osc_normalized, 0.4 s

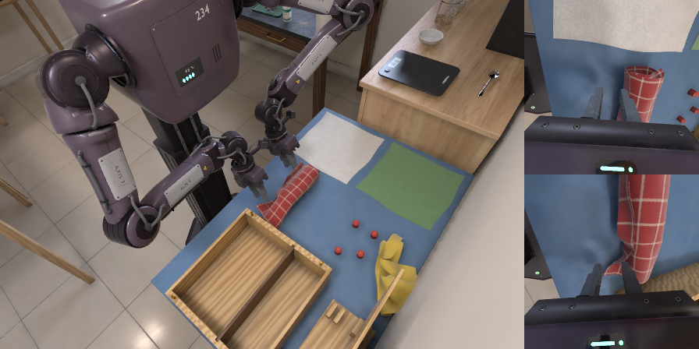R 220 21 43, 37 0 -93, 93 0 37, 31. L 220 175 43, 37 0 -93, 93 0 37, 27. Base. Camera 647 -332 901, -45 39 -80, 75 65 -10

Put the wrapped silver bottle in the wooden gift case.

[-0.035, 0.116, 0.191, 0.000, 0.223, -0.001, 0.02, -0.040, 0.200, 0.195, -0.007, 0.233, 0.042, 0.35, 0.000, 0.000, 0.000]
